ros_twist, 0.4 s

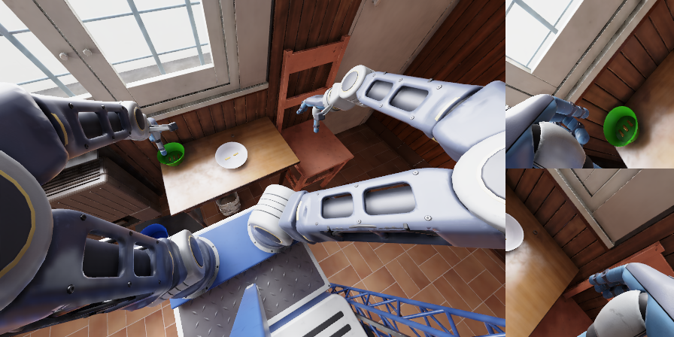R 445 -393 932, 0 0 -100, 100 0 0, 81, tips 13 -10 103, 18 89 104, 3 90 105, -11 90 102. L 572 96 927, 0 0 -100, -100 0 0, 69, tips 13 10 103, 14 -89 104, 4 -53 93, -11 -54 97. Camera 122 -28 1361, 46 -21 -86, -42 -91 0

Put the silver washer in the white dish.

right_twist: {linear: {x: 0.000, y: 0.000, z: 0.000}, angular: {x: 0.00, y: 0.00, z: 0.00}}
right_gripper: {position: 0.081}
right_thumb: {thumb_x: 0.000, thumb_y: 0.000, thumb_z: 0.000}
right_index: {index_x: 0.000, index_y: 0.000, index_z: 0.000}
right_middle: {middle_x: 0.000, middle_y: 0.000, middle_z: 0.000}
right_ring: {ring_x: 0.000, ring_y: 0.000, ring_z: 0.000}
left_twist: {linear: {x: 0.000, y: 0.000, z: 0.000}, angular: {x: 0.00, y: 0.00, z: 0.00}}
left_gripper: {position: 0.061}
left_thumb: {thumb_x: 0.000, thumb_y: 0.000, thumb_z: 0.000}
left_index: {index_x: 0.000, index_y: 0.000, index_z: 0.000}
left_middle: {middle_x: 0.001, middle_y: 0.008, middle_z: -0.025}
left_ring: {ring_x: 0.000, ring_y: 0.002, ring_z: -0.041}
